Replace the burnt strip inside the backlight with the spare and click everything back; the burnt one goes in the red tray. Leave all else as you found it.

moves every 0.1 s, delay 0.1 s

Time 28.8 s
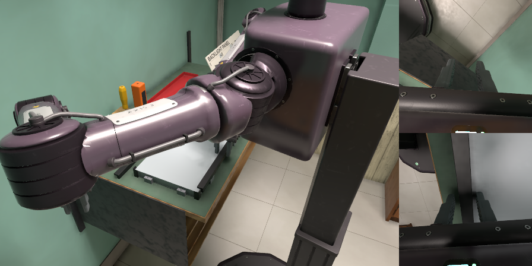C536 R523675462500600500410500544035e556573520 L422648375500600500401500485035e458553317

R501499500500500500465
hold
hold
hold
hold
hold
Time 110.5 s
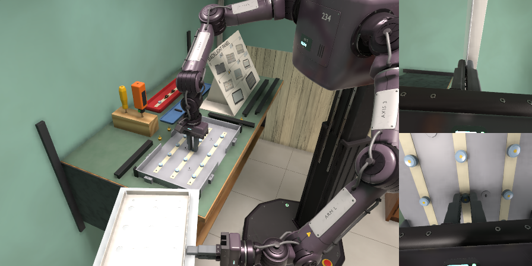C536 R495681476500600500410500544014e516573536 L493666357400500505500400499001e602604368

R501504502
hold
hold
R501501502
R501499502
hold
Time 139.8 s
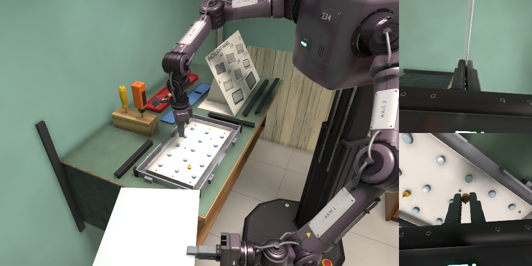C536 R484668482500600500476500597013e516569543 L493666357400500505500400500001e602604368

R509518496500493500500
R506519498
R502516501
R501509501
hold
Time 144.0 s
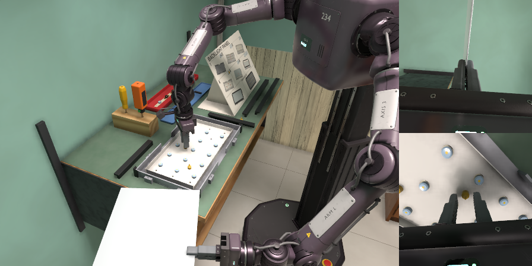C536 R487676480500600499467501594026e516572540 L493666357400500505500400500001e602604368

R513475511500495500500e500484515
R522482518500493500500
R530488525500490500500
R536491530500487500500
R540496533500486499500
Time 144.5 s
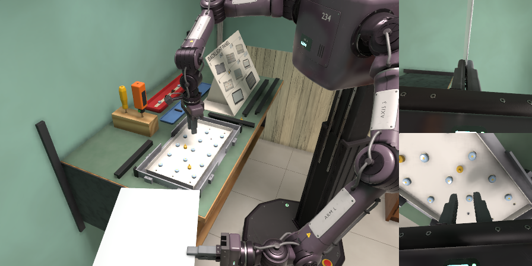C536 R496664487500600499457500590026e518565552 L493666357400500505500400500001e602604368

R541499533500485499500e514495533
R542500533500485500500e516495531
R542499533500485500500e519497531
R542499533500485500500e522499531
R542500533500485500500e524498530
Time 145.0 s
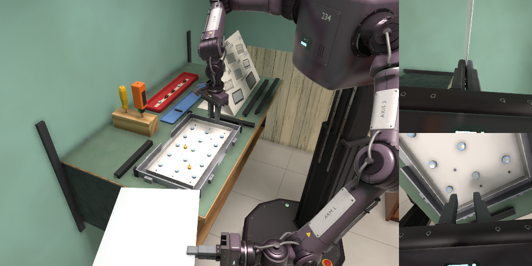C536 R518663505500600499433500574026e527563572 L493666357400500505500400500001e602604368

R541501533500485499500
R541501533500486499500
R540502532500486500500
R537504529501487500500
R527507521501491500500
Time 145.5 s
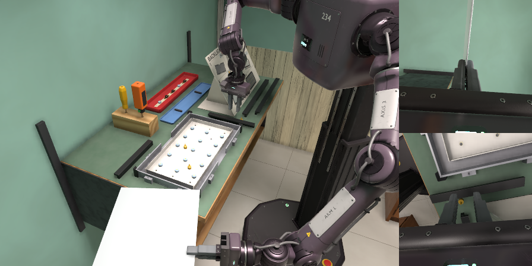C536 R541663523500600499415501552026e545562591 L493666357400500505500400500001e602604368

R516508513500494500500
R507505506
R502502502
hold
hold
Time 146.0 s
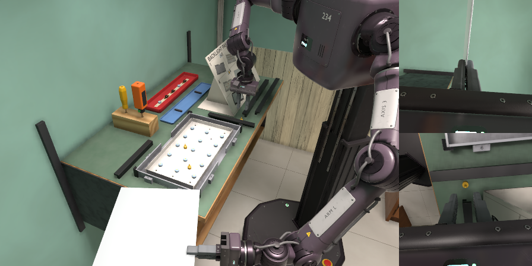C536 R549666529500600500410500544026e553562596 L493666357400500505500400500001e602605368

hold
hold
R501500500
R501500499
hold
hold
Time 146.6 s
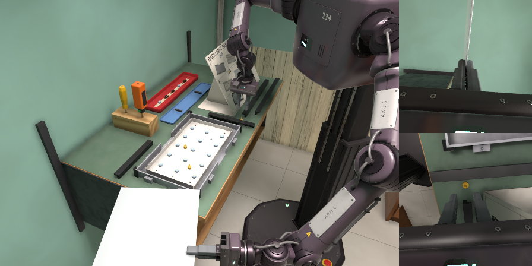C536 R549666529500600500410500544026e553562596 L493666357400500505500400500001e602605368

hold
R501508501
R501518500
R501525500
R501528500
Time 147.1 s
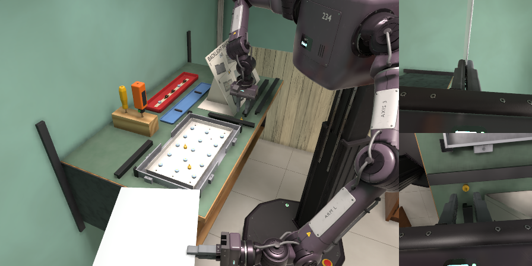C536 R549671529500600500410500544026e551564595 L493666357400500505500400500001e602605368

R501524500
R501517501
R501508501
hold
hold
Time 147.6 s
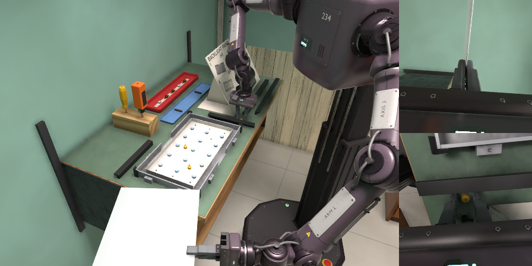C536 R549682529500600500410500544026e547568592 L493666357400500505500400500001e602604368

R501500500500500500474
hold
hold
hold
hold
hold
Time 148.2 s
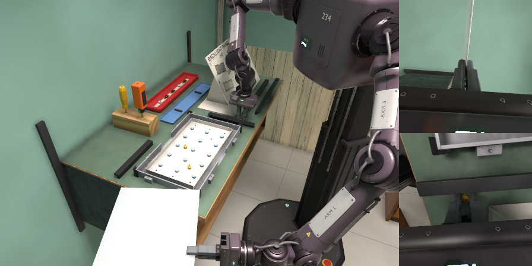C536 R549682529500600500410500544013e547568591 L493666357400500505500400500001e602605368

hold
hold
R501490501
R500480500
R500474499500501501500
R498473497500503500500
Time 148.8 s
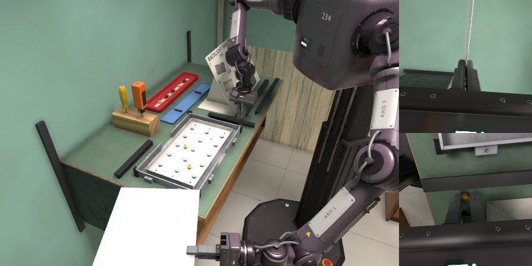C536 R549676529500600500410500544013e548566593 L493666357400500505500400500001e602605368

R491477491501507500500
R483483484501510500500
R478490479500513500500
R476494476500516500500
R475497475500517500500
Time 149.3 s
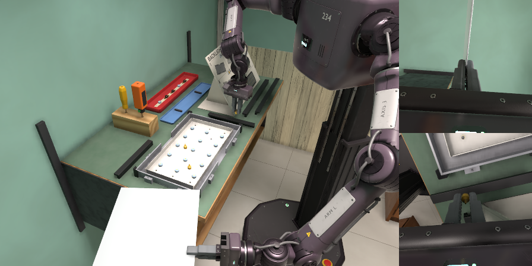C536 R540666521500600500420500560013e543565589 L493666357400500505500400500001e602605368

R475499475500517500500
R475499475500517500500
R475499475500516501500e478502473
R475500474499516501500e480500473
R476502475499516500500e484505474
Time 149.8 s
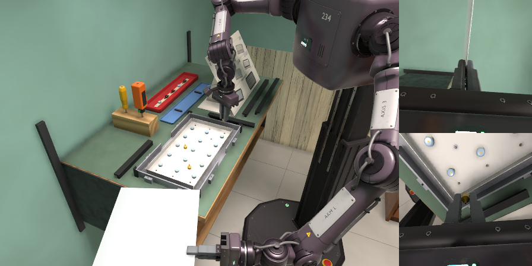C536 R526666506500600500443500582013e529567575 L493666357400500505500400500001e602604368

R477505478500515500500e486507475
R480508481500514500500e488507476
R485513485500511501500
R490518490500507501500
R495519495
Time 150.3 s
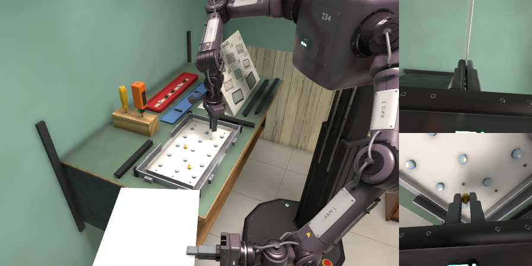C536 R514671495500600501466499594013e522571562 L493666357400500505500400500001e602604368

R499516499499501500500
R501509501
hold
hold
hold
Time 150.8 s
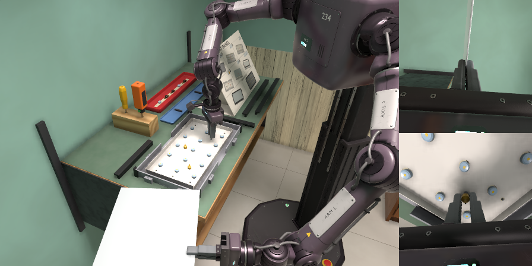C536 R514677494500600500468500595013e522574560 L493666357400500505500400500001e602604368

R500503501
R500507502
R501508502
R501507501
R501505501
hold
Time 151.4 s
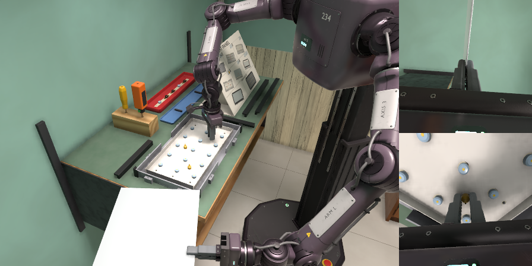C536 R513680494500600500468500595013e522576559 L493666357400500505500400500001e602604368

hold
hold
R501501501
R501499501
hold
hold
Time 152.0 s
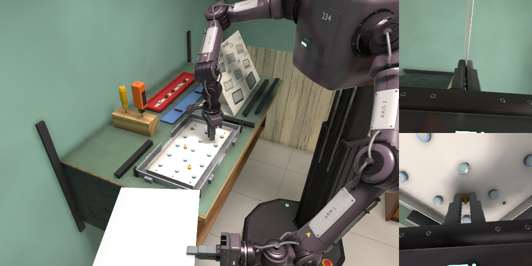C536 R513680494500600500468500595013e522576559 L493666357400500505500400500001e602605368

hold
R501500501500500500515
R501500501500500500513
hold
hold
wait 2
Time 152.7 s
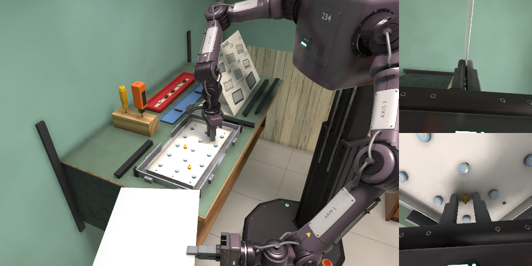C536 R513680494500600500468500595026e522576559 L493666357400500505500400500001e602604368

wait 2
R501495501 L504497512500501501500
R501490501 L506497524500502501500
R501485501 L509497536500504501500e500495496
R501482501e498490501 L511497544500505501500e499495496
R500477501e498487502 L511497547500505501500e501498498
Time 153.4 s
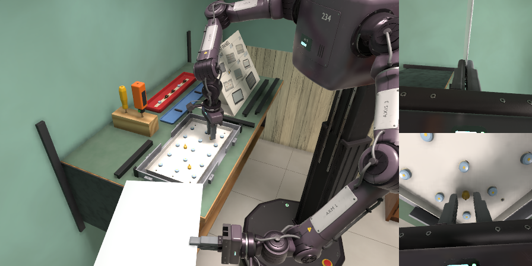C536 R513677494500600500467500595026e522575560 L495666366400500509500400500001e603602366

R500474501e499488503 L511497549501505502500e501500502
R501472501e499488503 L512498548501506502500
R501472502 L512498549500506501500
R500473502 L512497548500505501500
R499475503e499485502 L512497548500505501500
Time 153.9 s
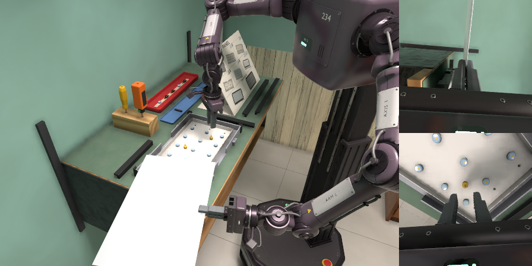C536 R513663494500600500468500595026e522567563 L501666392402500518500400500001e604602365

R497480504e498481500 L512498549500506501500
R495485506e500486503 L512498548500506501500
R493490509e502492505 L512498547500505501500
R492495511 L512498548501505501500
R491501511 L512498548501505501500
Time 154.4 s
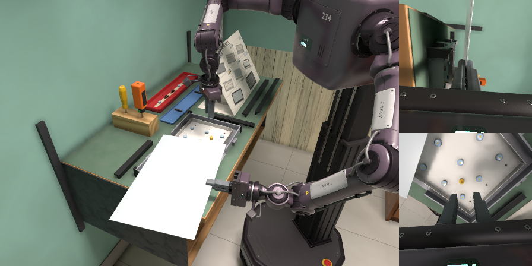C536 R511653497500600500467500595026e522560565 L507665419404501528500400501001e602604368

R492505509 L512498548501505502500
R495507506 L512498547500505502500e490510514
R498507503 L513498547500506501500e489509514
R500504501 L512499547501506501500e492510516
L512501546501505501500e494512519
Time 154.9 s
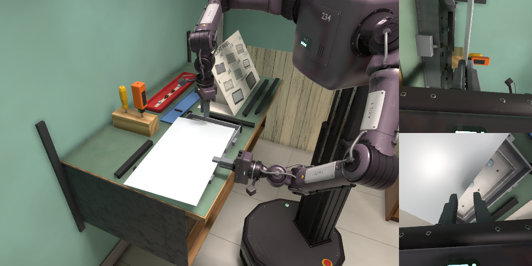C536 R507655501500600500468500595026e524561567 L513665445407500537500400501001e599610375

L511505540501504501500e495513520
L509509531501503501500e497511519
L506512518500502501500
L503513506
R502500499 L501508500
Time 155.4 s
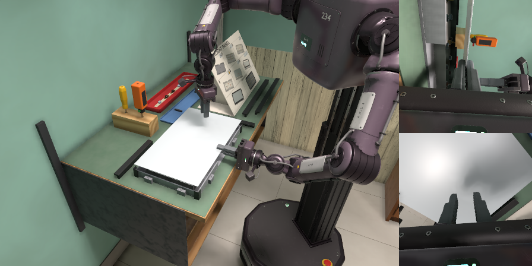C536 R507656501500600500468500595026e524561567 L518669465410500544500400500001e597617385

hold
hold
hold
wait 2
R501499499 L501500498
hold
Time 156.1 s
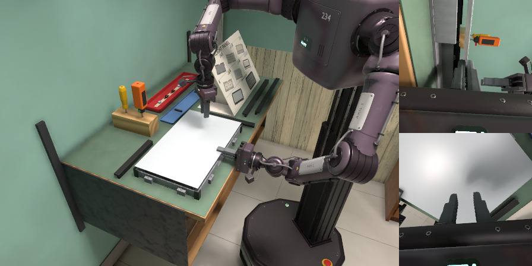C536 R507656501500600500468500595026e524561567 L518672465410500544500400500001e597618387

hold
hold
L502501500
L502505500
L501506500
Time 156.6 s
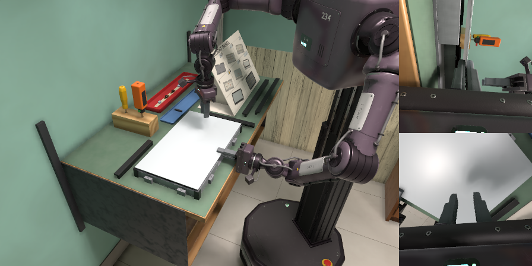C536 R507656501500600500468500595026e524561567 L518673464410500544500400500001e597618387

L501505499
L501503500
hold
hold
hold
L501499499500500500515
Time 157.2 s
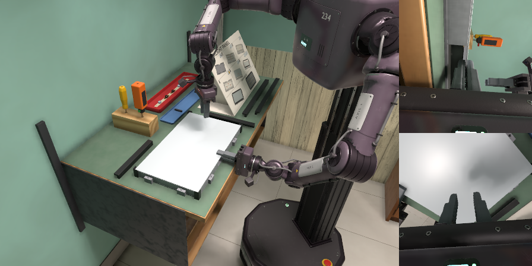C536 R507656501500600500468500595026e524561567 L518675464410500544500400500001e598620389

L501499499500500500513
hold
hold
L502499500
hold
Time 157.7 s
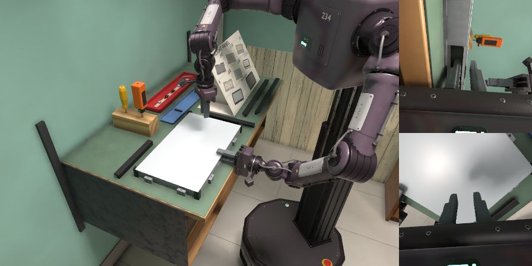C536 R507656501500600500468500595026e524561567 L518675464410500544500400500014e598619389

hold
hold
R504496501500496500509 L511500495
R508494502500492500500 L520499491
R512494502500489501500 L525497487500500499500
R514496503500485501500 L524494484499500497500
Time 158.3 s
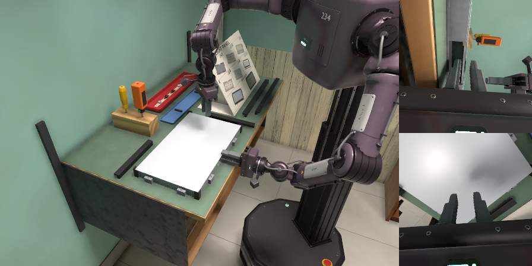C536 R509654501500600500460500592028e524560568 L523675462410500544500400500014e600619387

R514498505500483500500 L514487482496500493500
R514499505500483500500 L501481481495500488500e494467462
R514500505500483500500 L496479478496500485500
R514500505500483500500 L497480476498500484521
R516499505500483500500 L500483474500499484500
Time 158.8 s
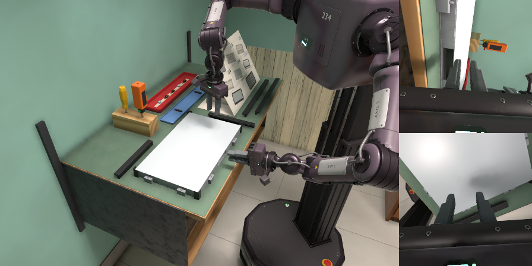C536 R516654504500600500433500574035e526560572 L527667451412521543479402506014e602605369

R517499505500483500500 L503486473502497484500
R516499506500483500500 L505489472504496483500
R515499506500483500500e503497503 L506492471505496484500
R514499505500483500500e502495504 L506494471505495484500
R514500505500483500500 L507495471505494484500
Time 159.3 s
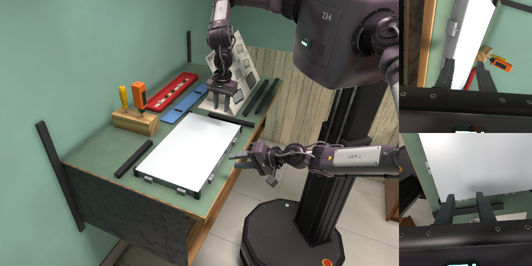C536 R524654507500600499412500548035e529559575 L529661435420546539450414498035e610585354

R515500506500483500500 L507494471505493485500
R515499506500483500500 L508494471505492485500
R515499506500483500500 L508494471505492484500
R515500505500483500500 L508495472504492484500
R513500505501483500500 L507495472503491485500
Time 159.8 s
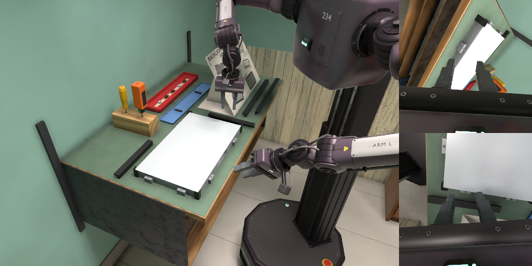C536 R532654510500600499401500516035e531559579 L533658418431565534428433481035e622571349

R511500505501483500500 L507494471503491486500
R509500504500483500500 L508494471503491485500
R506499504500483500500 L508494471503490485500
R503499504500483500500 L508494471502489486500
R500500503500483500500 L508494471502489486500
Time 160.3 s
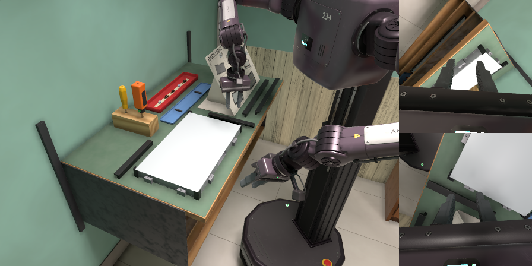C536 R536654512500600500401500483035e533559580 L537655402446580526418457463035e631563348

R498500503500483500500e500496500 L508494472501489486500
R497499502500483500500 L508494471501489486500
R497499502499483500500 L508494471500488486500
R498500503499483500500 L508494471500488487500
R498500504500483500500 L508493472499488487500
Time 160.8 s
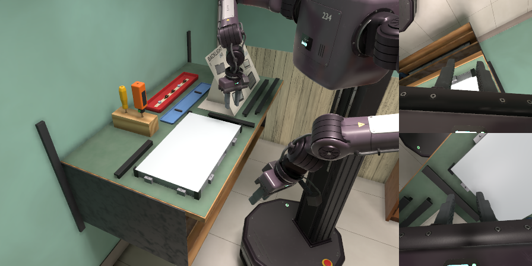C536 R535654513500600500411500454035e534558582 L541652387462591519419477446035e632560348

R498500505500483500500 L508492472498488487500
R499499509500483500500 L508493472498487488500
R502499513500483501500 L508493471498487488500e486497498
R504500516500483501500 L509493472497487488500e483497498
R505500519500483500500 L509493471496487488500e483497499
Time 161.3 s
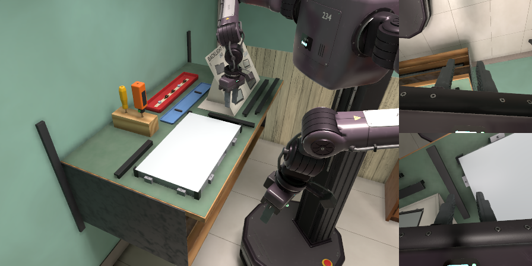C536 R534654517500600500434500425035e538558585 L545647369483598509433495426035e627559348

R506501521500484500500 L509494473496488489500
R505503521500485500500 L507496475496489490500
R505507516500489500500 L505502482497491493500
R503510509500494500500 L504507490498495496500
R501507504500497500500 L503506495498498498500
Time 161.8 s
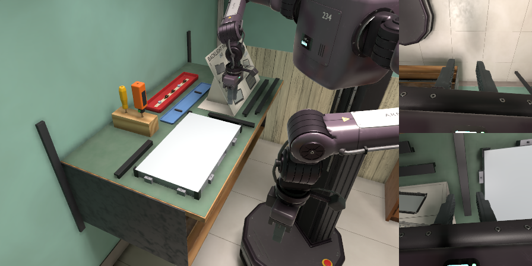C536 R537656527500600499455500411035e549558594 L549647356499600501450501414035e620558348

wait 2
L501499501500500500500
hold
L501499501
hold
L501499501
R500500501 L501499502
hold
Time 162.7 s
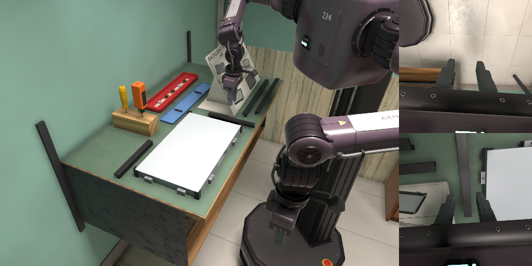C536 R536657527500600500457500410035e549559594 L549648355501600500451500413035e619559348

hold
hold
R502507501
R502516501
R501526501
R500532501
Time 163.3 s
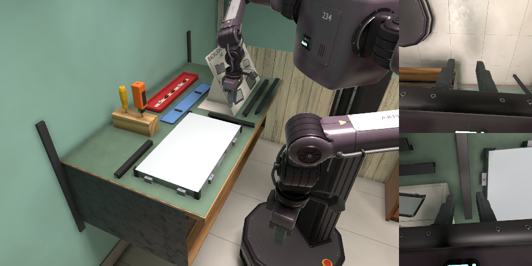C536 R537660528500600500457500410035e548559594 L549648355501600500451500413035e619559348

R500532501 L500500501
R501529501
R501523501
R502515501
R501507500
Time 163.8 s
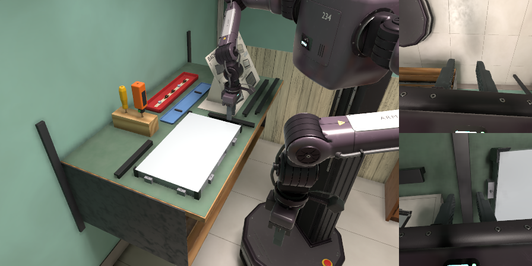C536 R536678528501600500457500410035e543565589 L549648355501600500451500413035e619559348

hold
hold
R501499501
R501499501500500500465
hold
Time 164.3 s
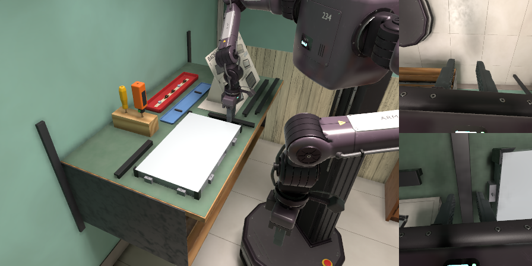C536 R537679528500600500456500410035e542566589 L549648355501600500451500413035e619559348

hold
hold
hold
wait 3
R501490501
R501479500
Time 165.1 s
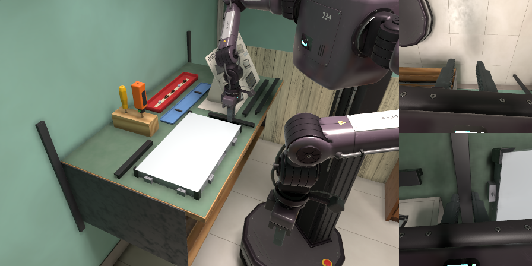C536 R537679528500600500457500410021e542566589 L549648355501600500451500413035e619559348

R499471500
R495468500
R488473498
R479481495
R471491493501500500500
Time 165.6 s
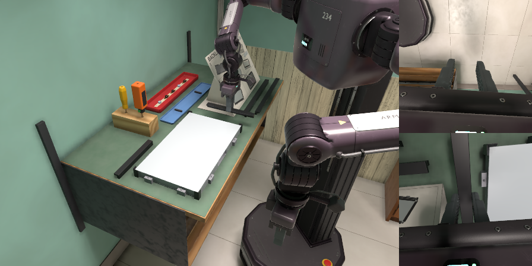C536 R535666527500600499457499410021e546561592 L549648355501600500451500413035e619559348

R466500492
R471508494
R480514496
R491517499
R499516500
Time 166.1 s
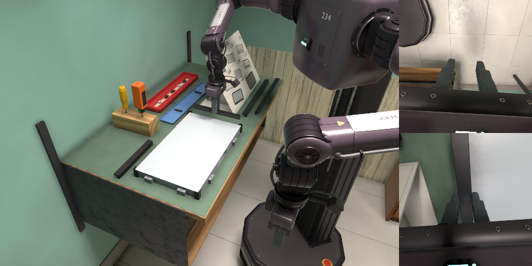C536 R518666523501600501456501410021e538562585 L549648355501600500451500413035e619559348

R502509501
R501502501
hold
hold
R500503500
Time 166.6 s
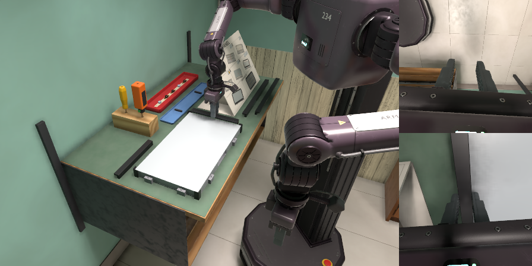C536 R518671523500600500456500410021e537563584 L549648355501600500451500413035e619559348

R500506500e495498497
R501506501
R501505501
R501503501499500501500
hold
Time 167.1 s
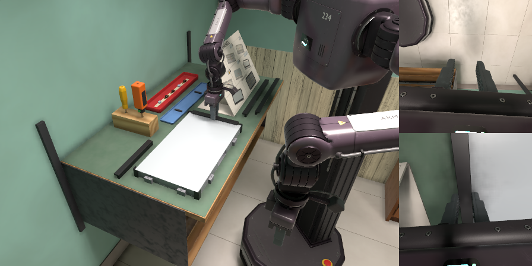C536 R518674523500600500456500410021e535564583 L549648355501600500451500413035e619559348

hold
hold
R500503500
R500506500
hold
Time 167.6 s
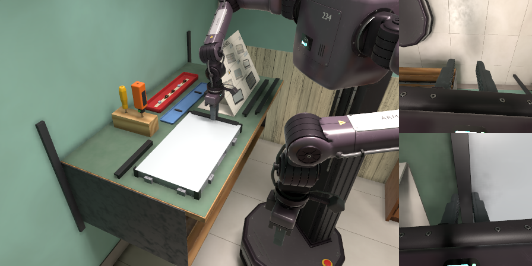C536 R518674523500600500456500410021e536564583 L549648355501600500451500413035e619559348

hold
hold
R500502501 L500499501
R500499501
hold
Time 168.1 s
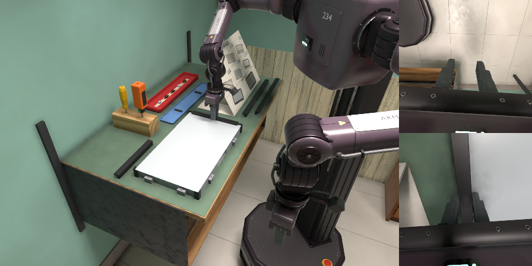C536 R518674523500600500456500410021e536564583 L549648355501600500451500413035e619559348

hold
hold
hold
hold
R500500500500500500515
R500500500500500500514
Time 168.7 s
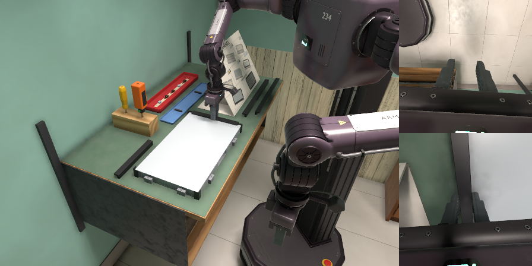C536 R518674523500600500456500410021e536564583 L549648355501600500451500413035e619559348

hold
hold
hold
hold
hold
hold
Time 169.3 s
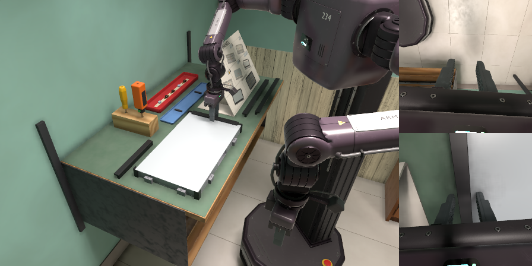C536 R517674523500600500456500410035e535564583 L549648355501600500451500413035e619559348

hold
hold
R501490501 L501496501
R501478501 L501493501
R501466501 L502491501
R501458501 L502493501
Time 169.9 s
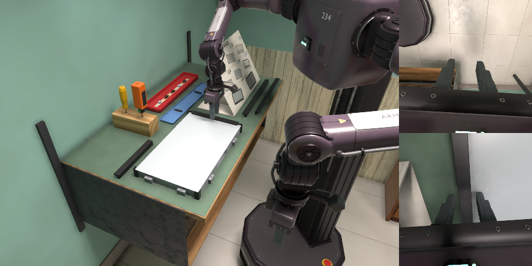C536 R517670523500600500456500410035e537562584 L549647355501600500450500413035e619558348

R501456501 L502499501
R501459500 L503505501
R501470500 L502508501
R501483500 L501507501
R500493501
